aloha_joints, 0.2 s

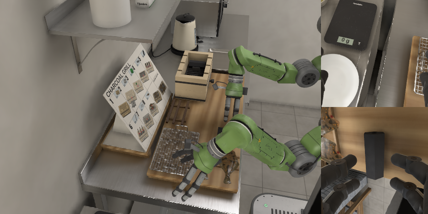R joints -17 -31 88 58 75 -130 162, 432 33 1020, 0 48 -88, 1 -88 -48, 43, tips 19 -30 146, 18 29 147, -18 29 147, -18 -29 146. L joints 31 2 40 94 53 -120 118, 568 430 1087, 63 14 -77, 21 -98 0, 126, tips 18 74 147, 18 -74 147, -18 -74 147, -18 74 147. Torso joints 770. Base. Camera 459 1047 1866, 20 -75 -62, -97 -24 -2
[0.541, 0.035, 0.694, 1.644, 0.925, -2.094, 2.056, 1.00, 0.018, 0.074, 0.147, 0.018, -0.074, 0.147, -0.018, -0.074, 0.147, -0.018, 0.074, 0.147, -0.299, -0.543, 1.528, 1.007, 1.311, -2.263, 2.835, 0.34, 0.019, -0.030, 0.146, 0.018, 0.029, 0.147, -0.018, 0.029, 0.147, -0.018, -0.029, 0.146, 0.770, 0.000, 0.000, 0.000]

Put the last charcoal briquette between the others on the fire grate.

[0.541, 0.034, 0.695, 1.644, 0.925, -2.095, 2.056, 1.00, 0.018, 0.074, 0.147, 0.018, -0.074, 0.147, -0.018, -0.074, 0.147, -0.018, 0.074, 0.147, -0.300, -0.539, 1.519, 1.006, 1.309, -2.254, 2.829, 0.34, 0.019, -0.030, 0.146, 0.018, 0.029, 0.147, -0.018, 0.030, 0.147, -0.018, -0.029, 0.146, 0.770, 0.000, 0.000, 0.000]
